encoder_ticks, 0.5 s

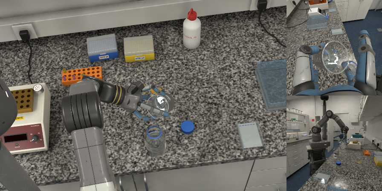R joints -49 38 101 -63 71 -83, 409 156 193, 56 -64 -53, -75 -11 -65, 64, tips 0 -39 123, 79 0 121, 0 38 123, -79 0 121. Torso joints 332. Camera -98 -324 1283, 39 41 -83, 64 -77 -8
1490,2482,3198,1335,2858,1106,64,0,-39,123,79,0,121,0,38,123,-79,0,121,332

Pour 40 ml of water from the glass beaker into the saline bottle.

1463,2452,3290,1272,2846,1269,49,0,-9,111,80,0,120,0,-5,102,-80,0,120,332
